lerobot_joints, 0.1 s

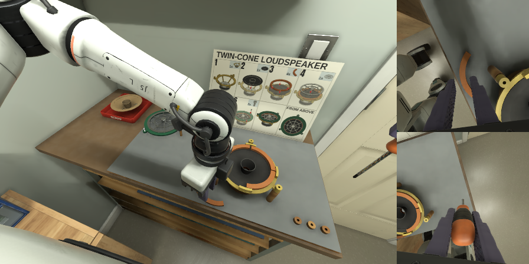R joints 141 51 -117 98 -58 101 71, 416 -287 292, 0 0 -100, -48 -88 0, 29. L joints 115 19 -113 120 -76 67 -15, 326 45 76, 0 0 -100, 95 -32 0, 26. Torso joints 385. Base. Head 15 45. Camera 149 21 477, 68 18 -71, 26 -97 0
{"right_j1.pos": 140.8, "right_j2.pos": 51.2, "right_j3.pos": -116.6, "right_j4.pos": 98.2, "right_j5.pos": -58.5, "right_j6.pos": 100.7, "right_j7.pos": 71.1, "right_grip.pos": 23, "left_j1.pos": 114.9, "left_j2.pos": 18.8, "left_j3.pos": -112.6, "left_j4.pos": 120.4, "left_j5.pos": -75.6, "left_j6.pos": 66.9, "left_j7.pos": -14.8, "left_grip.pos": 20, "t1.pos": 385.2, "forward.pos": 0.0, "left.pos": 0.0, "turn_left.pos": 0.0, "pan.pos": 15.1, "tilt.pos": 45.0}

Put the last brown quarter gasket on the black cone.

{"right_j1.pos": 140.8, "right_j2.pos": 51.2, "right_j3.pos": -116.6, "right_j4.pos": 98.2, "right_j5.pos": -58.4, "right_j6.pos": 100.7, "right_j7.pos": 71.1, "right_grip.pos": 15, "left_j1.pos": 113.9, "left_j2.pos": 18.4, "left_j3.pos": -113.4, "left_j4.pos": 120.3, "left_j5.pos": -77.0, "left_j6.pos": 66.2, "left_j7.pos": -14.3, "left_grip.pos": 20, "t1.pos": 385.3, "forward.pos": 0.0, "left.pos": 0.0, "turn_left.pos": 0.0, "pan.pos": 15.1, "tilt.pos": 45.0}
